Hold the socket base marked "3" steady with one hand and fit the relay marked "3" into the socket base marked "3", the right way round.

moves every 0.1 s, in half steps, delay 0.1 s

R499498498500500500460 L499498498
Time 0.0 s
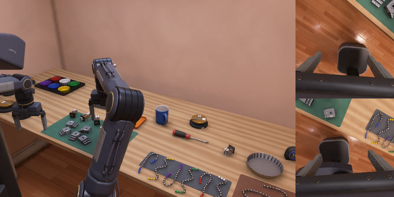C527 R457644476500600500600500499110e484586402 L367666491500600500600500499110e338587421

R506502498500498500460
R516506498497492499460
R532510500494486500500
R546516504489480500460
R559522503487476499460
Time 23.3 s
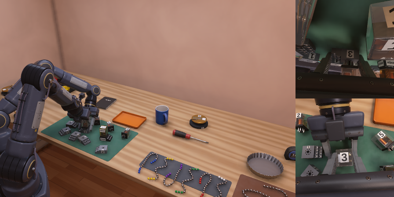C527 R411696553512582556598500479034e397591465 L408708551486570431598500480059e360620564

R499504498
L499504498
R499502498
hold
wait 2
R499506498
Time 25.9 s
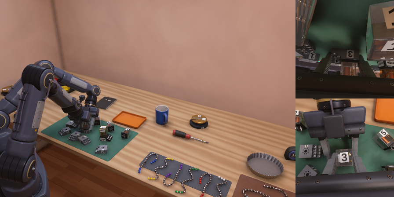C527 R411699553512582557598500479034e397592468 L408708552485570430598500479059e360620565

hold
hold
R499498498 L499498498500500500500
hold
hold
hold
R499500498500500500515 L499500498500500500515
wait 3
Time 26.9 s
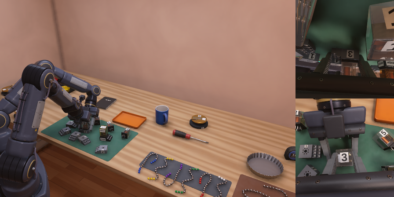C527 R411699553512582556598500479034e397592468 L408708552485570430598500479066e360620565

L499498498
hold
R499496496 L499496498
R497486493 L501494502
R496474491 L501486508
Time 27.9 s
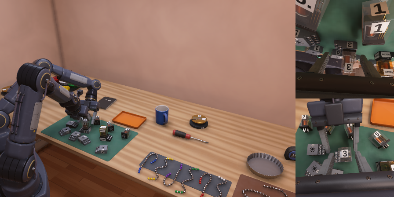C527 R410687549512582557598500479049e397588457 L409699556486571431598500479074e358618564

R495432482 L503434518
R497444486 L502446512
R498456490 L501458508
R498470494 L500472504
R499484496 L501484502
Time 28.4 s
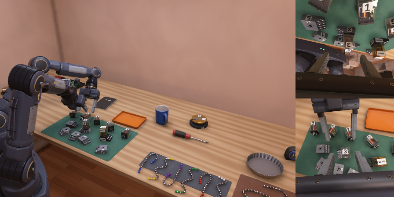C527 R410670545512582556598500479049e398584443 L410683561486571431598500479074e356614563

R499492496 L500492500
hold
L499498498
hold
hold
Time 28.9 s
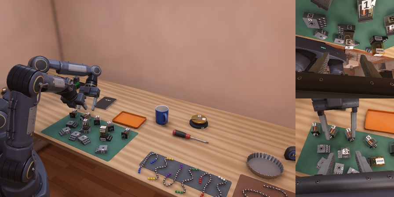C527 R410668545512582556598500479049e398584442 L410681562485571431598500479074e356614563

hold
hold
hold
hold
hold
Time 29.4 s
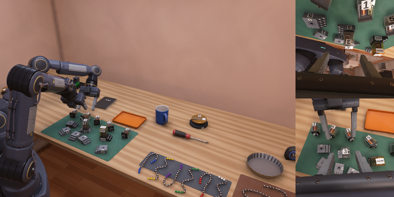C527 R409668545512582556598500479049e398584442 L411681562485570431598500479074e356614563

done
